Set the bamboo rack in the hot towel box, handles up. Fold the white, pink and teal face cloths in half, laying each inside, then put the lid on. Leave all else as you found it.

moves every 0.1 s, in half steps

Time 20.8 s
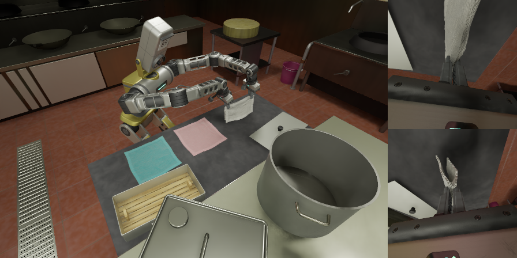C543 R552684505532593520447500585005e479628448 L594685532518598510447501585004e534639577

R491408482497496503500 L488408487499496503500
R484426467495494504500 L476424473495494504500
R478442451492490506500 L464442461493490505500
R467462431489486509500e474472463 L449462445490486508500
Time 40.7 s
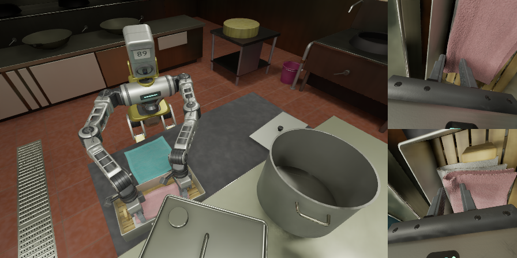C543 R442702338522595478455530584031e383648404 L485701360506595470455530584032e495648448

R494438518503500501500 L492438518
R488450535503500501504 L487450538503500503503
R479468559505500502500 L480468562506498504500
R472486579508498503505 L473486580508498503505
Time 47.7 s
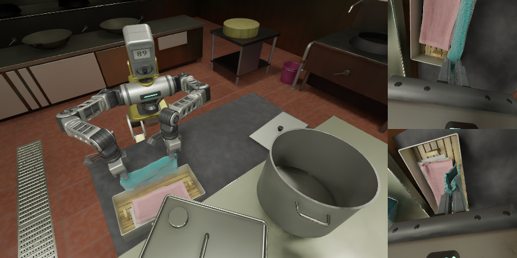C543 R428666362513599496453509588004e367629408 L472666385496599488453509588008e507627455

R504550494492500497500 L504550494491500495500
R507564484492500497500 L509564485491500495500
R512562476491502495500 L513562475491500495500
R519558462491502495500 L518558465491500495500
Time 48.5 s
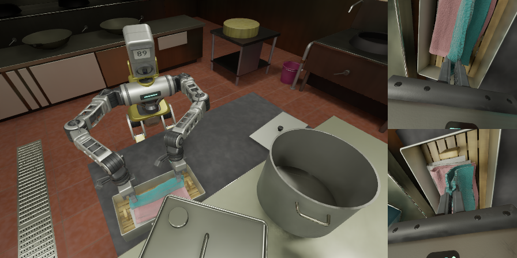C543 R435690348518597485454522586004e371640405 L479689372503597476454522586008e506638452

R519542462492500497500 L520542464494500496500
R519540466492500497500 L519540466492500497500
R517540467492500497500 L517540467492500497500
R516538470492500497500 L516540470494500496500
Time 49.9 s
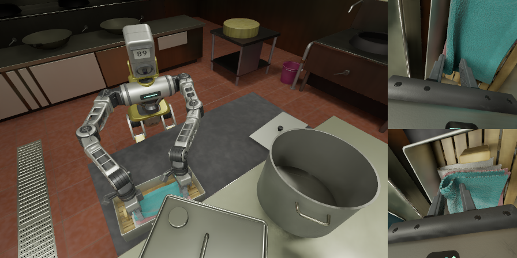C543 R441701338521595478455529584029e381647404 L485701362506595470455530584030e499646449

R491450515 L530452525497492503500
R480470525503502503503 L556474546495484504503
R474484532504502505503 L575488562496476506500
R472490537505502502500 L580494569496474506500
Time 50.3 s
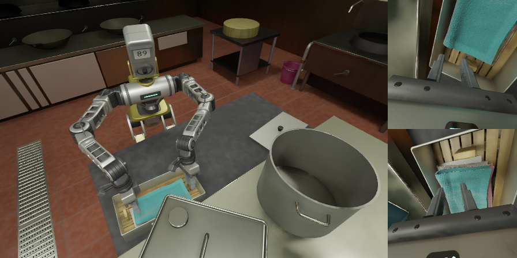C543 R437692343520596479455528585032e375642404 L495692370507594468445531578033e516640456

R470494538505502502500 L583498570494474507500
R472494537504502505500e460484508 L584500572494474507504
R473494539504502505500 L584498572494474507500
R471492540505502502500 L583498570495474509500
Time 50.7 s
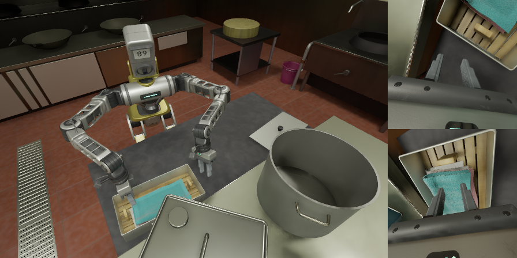C543 R431691351517597482456524586032e365640406 L513692385509593465430531564037e536639471

R470494538505502502500 L582498568497474508500e561498579
R472492537504502505503 L583498570496474506504e552496580
R472492537504500505500 L583498570496476506500e547502582
R472494537504500505500 L583498570494476507500e542508586
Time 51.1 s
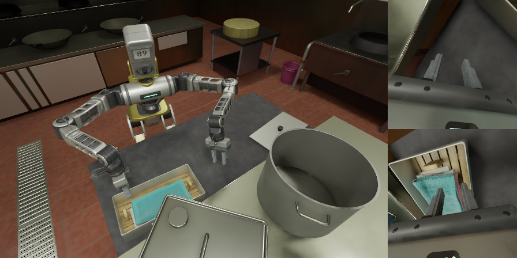C543 R425689360515598485456520587035e357638408 L531691400511592463418529548041e548639489

R472494537505502502500 L583498570494474507500e535510585
R470492538505502502500 L583498570496474506503e528510584
R470492538504502505500 L583498570496474506500e522510584
R472494537504502505503 L583498570494474507500e516510586
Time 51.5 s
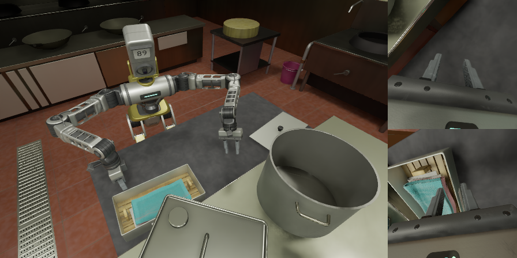C543 R419688368512598487457517589035e350637411 L548691415514591461409527530044e555641507

R473494539504502505500 L583498570494474507500
R472492537505502502500 L583498570496474506504
R472492537505502502500 L583498570495474504500
R472494537504502505500 L585498571493474505500
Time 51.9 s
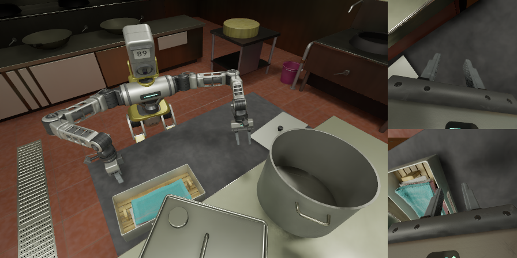C543 R414686375510599490458514590038e344637414 L564690429517590460404524513048e556644524

R470494538504502505500 L585498571494474507500
R470492538503502503503 L583498570494474507504
R472492537505502502500 L583498570496474506500
R473492539506502504500 L583498570496474506500
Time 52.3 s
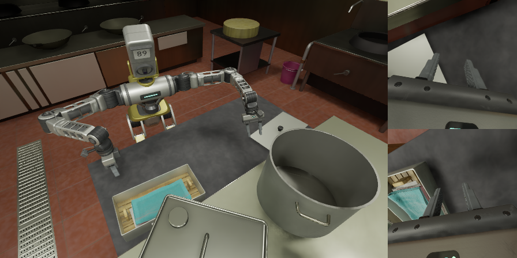C543 R407684384507599493459510591041e338638418 L584690446521589460402518491052e555647537

R472494537504502505500 L583498570494474507500
R472494537504500505500 L583496570493474505504
R472492537504500505500 L584498572493476505500
R470492538503502503500 L584498572494474507500
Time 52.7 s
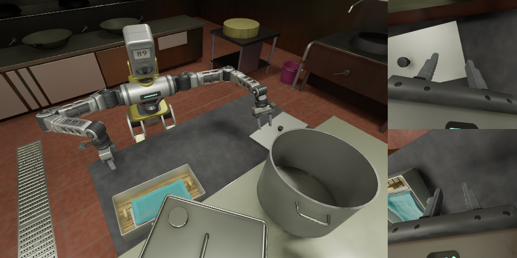C543 R401683392504600495459506591041e332638422 L602689461524588460405513472056e553649545

R471494540503502503500 L584498572494474507500
R473494539506502504503 L581498571496474506504
R474492537506502504500 L583500570495474504500
R473492535503502503500e479500522 L578504563493474505500
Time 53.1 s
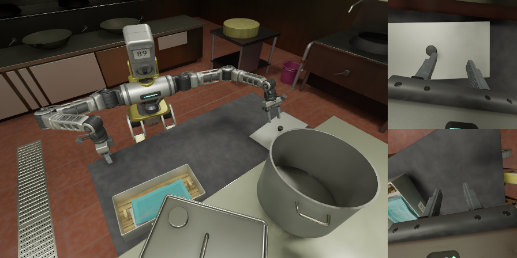C543 R395682400502600498461502592044e327639426 L618689474527588461411507456060e552649546

R478496526503502503500e483496518 L564526545493474505500
R487498516 L548548521496476506500
R495500509 L530558500497480503500
L517556493497484503500
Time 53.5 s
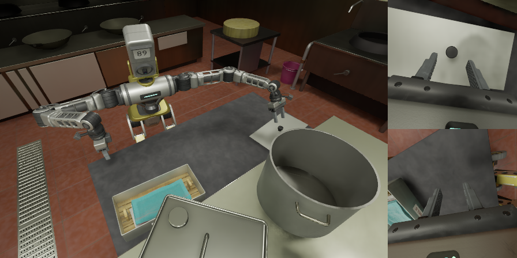C543 R392681405500600500462500592044e325639429 L631696482530588463420502440060e554649542

L507534495
L501512497500496500500
hold
hold
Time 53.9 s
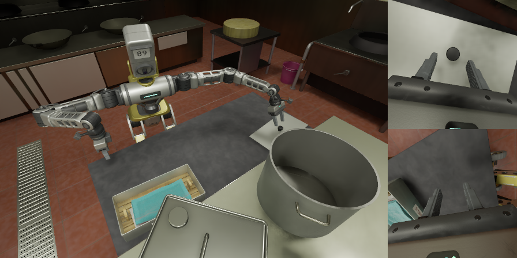C543 R391681405500600500462500592044e325639429 L632702481531588464424500435060e554649540

L504512494
L507526486
L511534485500502500500
L512532487
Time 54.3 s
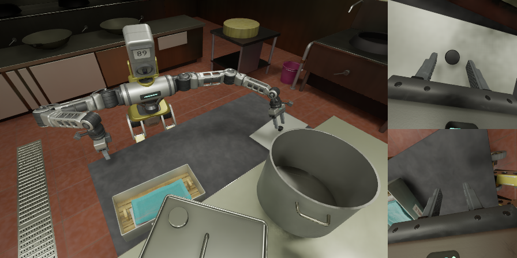C543 R391681405500600500462500592044e325639429 L633705480531588464424500436060e555650537

L512530487
L510528487
L506518493
hold
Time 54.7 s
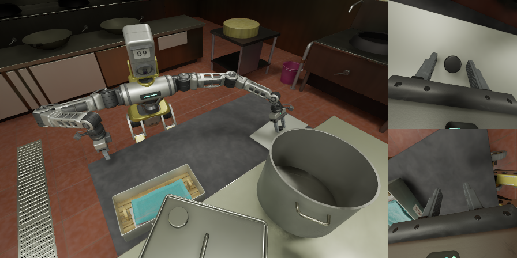C543 R392681405500600500462500592044e325639429 L635712477531588463423500436060e556652531

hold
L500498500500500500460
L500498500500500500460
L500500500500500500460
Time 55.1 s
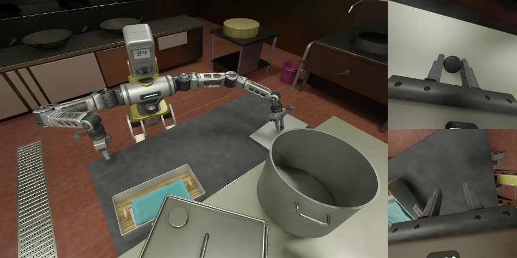C543 R391681405500600500462500592044e325639429 L635712477531588463423500436034e556652531

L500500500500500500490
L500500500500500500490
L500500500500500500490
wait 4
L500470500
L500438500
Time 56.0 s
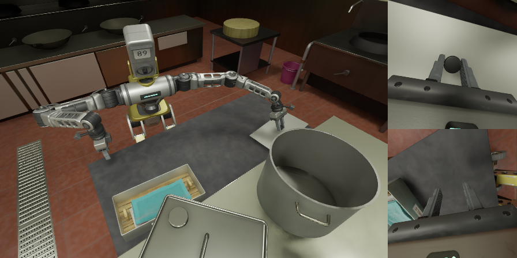C543 R392681405500600500462500592044e325639429 L635710477530588464423500436032e556651532

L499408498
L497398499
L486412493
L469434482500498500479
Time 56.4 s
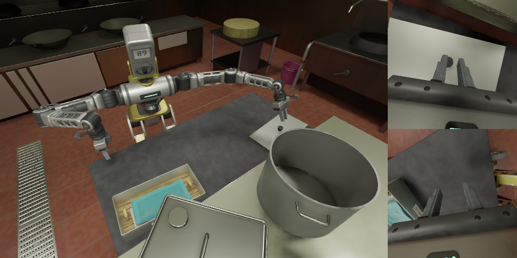C543 R391681405500600500462500592044e325639429 L633689476531588463423500436022e555647534

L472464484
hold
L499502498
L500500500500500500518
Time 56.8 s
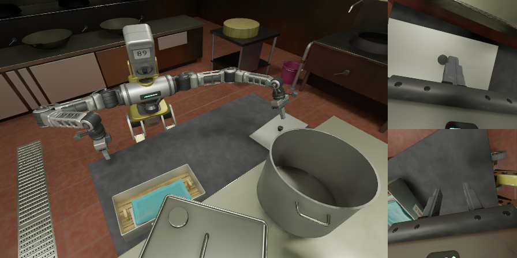C543 R392681405500600500462500592044e325639429 L630686474531588464424500435000e555647536

L500510506
L503530514500500500540
L504550520500500500527
L504560524500502500520
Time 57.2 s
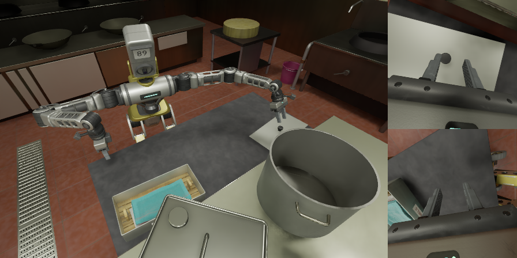C543 R392681405500600500462500592044e325639429 L631693477531588464424500435059e555648538

L504558524
L504548520
L503532514
hold
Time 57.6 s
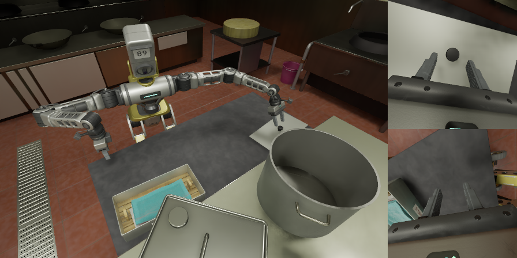C543 R392681405500600500462500592044e325639429 L632702481531588463423500436060e554650540

hold
hold
hold
L504512494
L508526488499500503500
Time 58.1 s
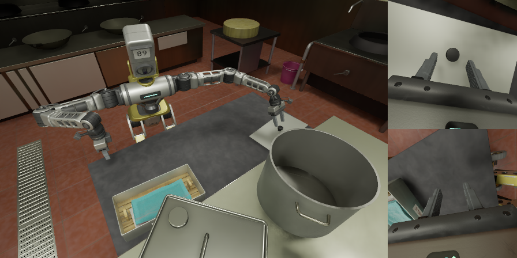C543 R391681405500600500462500592044e325639429 L632702481531588463423500436060e554650540

L510534487
L510532487500500500500
L512530487
L510528487
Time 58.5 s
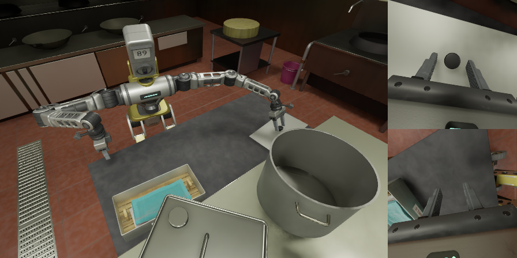C543 R391681405500600500462500592044e325639429 L634710478530588463423500436060e556651533

L506516493
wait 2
L500500500500500500460
L500500500500500500460
L500500500500500500460
hold
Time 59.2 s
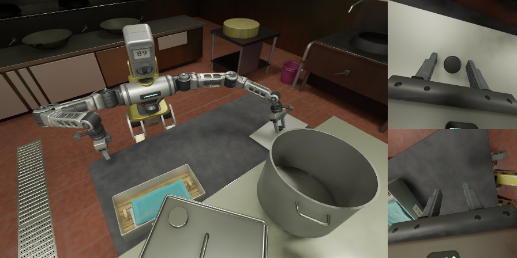C543 R391681405500600500462500592044e325639429 L635712477530588463423500436060e556652532

hold
hold
L500500500500500500468
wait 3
L500470500
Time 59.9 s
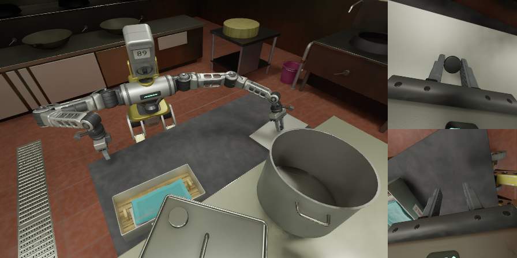C543 R391681405500600500462500592044e325639429 L635712477530588463423500436032e556652532

L500438500
L499408498
L497398499
L486406493
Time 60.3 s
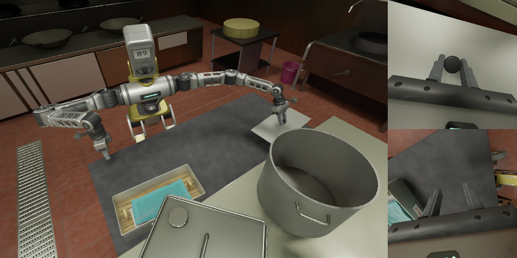C543 R392681405500600500462500592044e325639429 L635695477530588463423500436032e556648533

L469426482
L442458463
L417484450500498500500
L405496442
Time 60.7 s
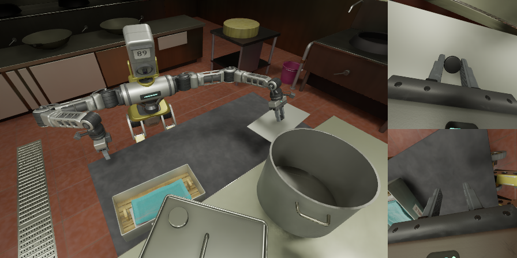C543 R392681405500600500462500592044e325639429 L623685470531588464424500435032e554648539

L402496441498500501500
L402496441498500501500
L400498442
L401498443501500502500
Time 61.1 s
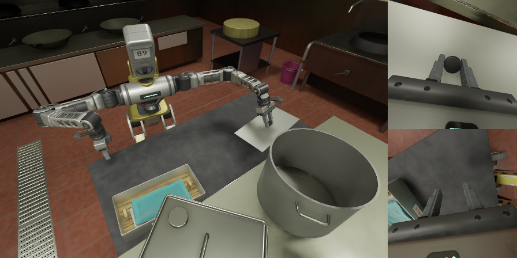C543 R392681405500600500462500592044e325639429 L603685458532588464425500434032e554648542

L403496443
L404496440498498501500e506490472
L403498443e505488465
L403496443e506488456
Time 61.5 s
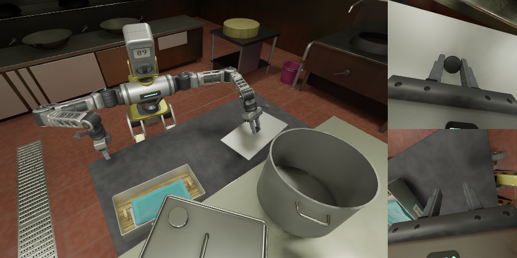C543 R392681405500600500462500592044e325638429 L584685447532588464426500433032e555646536

L403496443500500500500e508490445
L403494443e506486441
L403496443500498500500e503484429
L403496443e500482426
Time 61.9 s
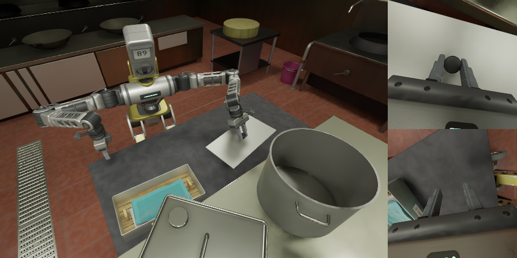C543 R392681405500600500462500592044e325639429 L561685433533588465427500432032e556644523

L403498443
L405496444
L404496444501500502500
L403496443499498503500
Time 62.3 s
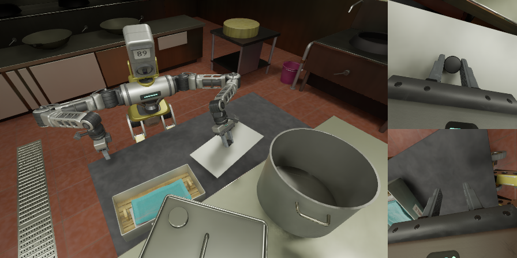C543 R392681405500600500462500592044e325639429 L540684421533588465427500431032e554641504

L403496443
L405496442e460482408
L403496443500500500500
L404496444
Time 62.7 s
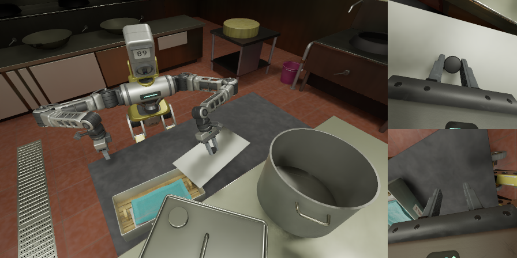C543 R392681405500600500462500592044e325639429 L520684408533588466428500430032e546637484

L404496444500498500500
L405496442
L405496444
L420496453497500499500
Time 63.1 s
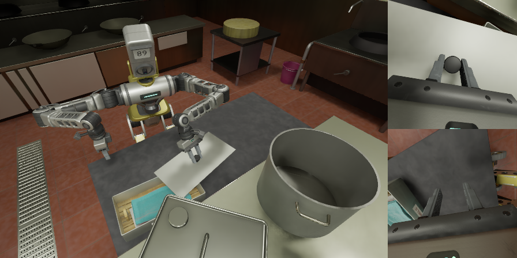C543 R392681405500600500462500592044e325639429 L499684396533588467429500429032e531637466

L441496466
L468496481
L489496494
hold
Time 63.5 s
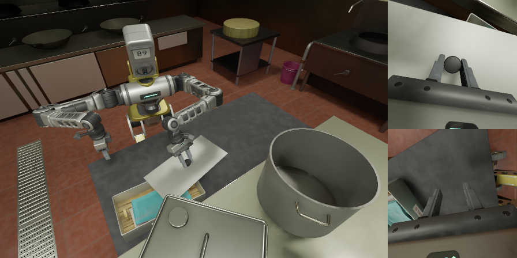C543 R392681405500600500462500592044e325639429 L491684391534588466429500429032e523637460

hold
hold
B500500499
B498500490
B494500474
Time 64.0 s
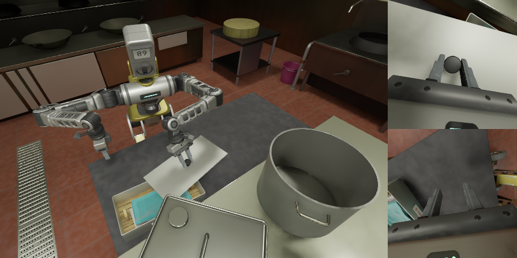C543 R391681405500600500462500593044e324639430 L490684391533588465429500430032e523637460

L496496502 B491500456
R496500502 L496496500 B488501443
B487501436
L498498501 B486501437
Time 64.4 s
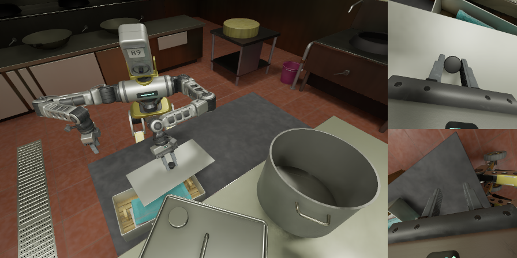C543 R373681417500600500477500597044e311639452 L468684386528588461419500442032e512637450

B488500443
B491500455
L503498501 B495500472
R502500499
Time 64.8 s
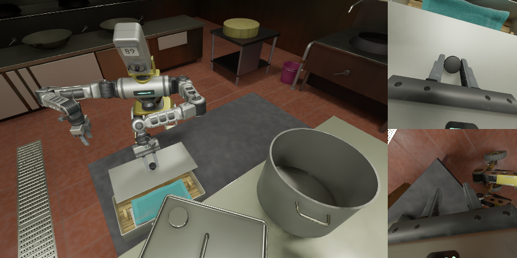C543 R359681428500600500490500600044e302639472 L450684386522588457412500453032e501637442

L504498500
R502500499
hold
hold
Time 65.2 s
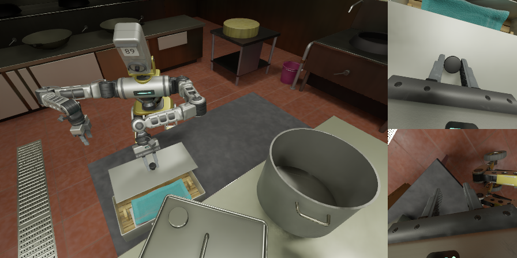C543 R359681429500600500491500600044e302639472 L450684386522588457411500454032e502637442

L507498480
L513500458
L519504436
L523504424
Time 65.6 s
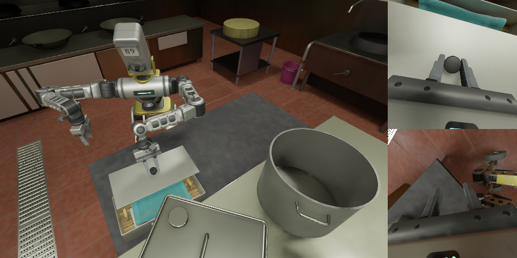C543 R359681429500600500491500600044e302639472 L452684380522588458411500454032e500638442

L525502418
L524502421
L518502434498498501500
L515500453
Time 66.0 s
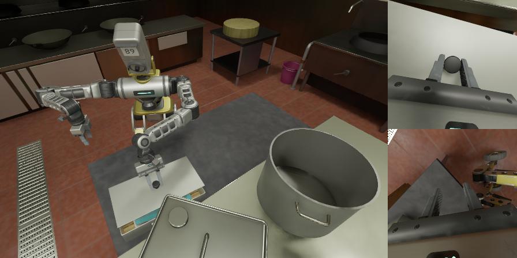C543 R359681429500600500491500600044e302639472 L457686361522588458412500453032e492640439

L507498475
L501496493
hold
hold
hold
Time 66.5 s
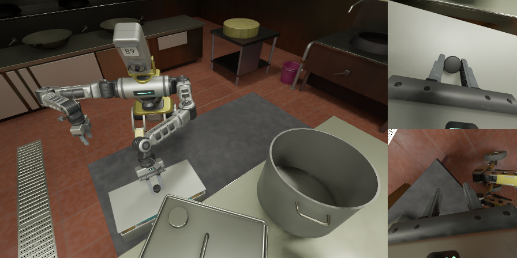C543 R359681429500600500491500600044e302639472 L458686358522588457412499453032e490641439

L500516500
L500534500499500498500
L500540500
L501530502
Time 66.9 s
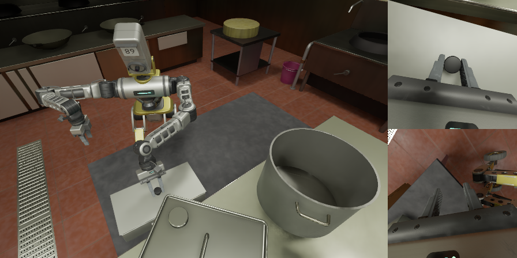C543 R359681429500600500491500600044e302639472 L458691358523588457412500453032e490644439

L499516503
hold
L500502500
hold
L500504500502500499524
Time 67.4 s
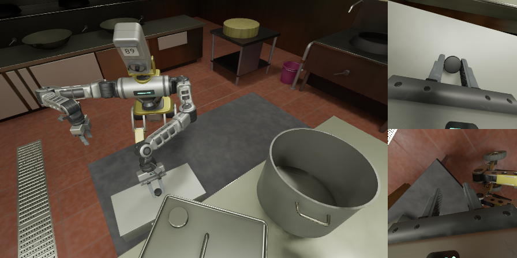C543 R359681429500600500491500600044e302639472 L458694358523587457412500453032e490645439

hold
hold
hold
L499494503
